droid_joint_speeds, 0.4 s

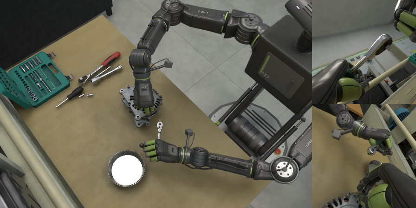R joints 89 61 -81 91 106 -64 -30, 524 -271 896, 1 -1 -100, 56 83 0, 2, tips 15 38 124, 24 56 125, 6 54 125, -10 42 56, -22 42 51. L joints 70 8 -90 64 104 33 -36, 665 -146 913, 74 -58 -34, -21 28 -94, 0, tips 26 -67 106, 21 -44 62, 5 -40 64, -10 -36 59, -18 -33 50. Torso joints 298. Camera 855 181 1968, -30 -37 -88, -76 65 -1

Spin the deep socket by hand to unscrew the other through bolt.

[-0.02, -0.67, 0.14, -1.15, 0.50, -1.30, -2.14, 1.00, 0.000, 0.000, 0.000, 0.000, 0.000, 0.000, 0.000, 0.000, 0.000, 0.000, 0.000, 0.000, 0.000, 0.000, 0.000, 0.00, 0.00, 0.00, 0.01, 0.00, 0.00, -0.01, 1.00, 0.000, 0.000, 0.000, 0.000, 0.000, 0.000, 0.000, 0.000, 0.000, 0.000, 0.000, 0.000, 0.000, 0.000, 0.000, 0.000]
